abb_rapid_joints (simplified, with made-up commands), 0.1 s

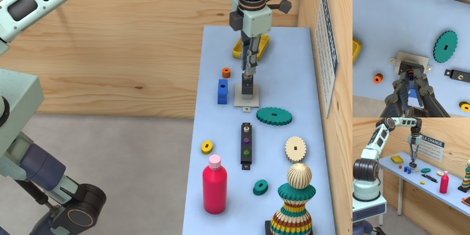R joints -51 63 -40 48 35 78 161, 572 392 823, 0 0 -100, 66 -75 0, 12. Torso joints 236. Base. Camera 797 -709 1723, -26 67 -69, 95 32 -5
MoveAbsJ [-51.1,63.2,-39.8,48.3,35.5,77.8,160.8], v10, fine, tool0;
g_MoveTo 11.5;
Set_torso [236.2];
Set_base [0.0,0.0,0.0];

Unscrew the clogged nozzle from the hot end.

MoveAbsJ [-51.0,63.1,-39.5,48.3,35.2,77.7,158.9], v20, fine, tool0;
g_MoveTo 0.1;
Set_base [-0.1,-0.2,0.0];
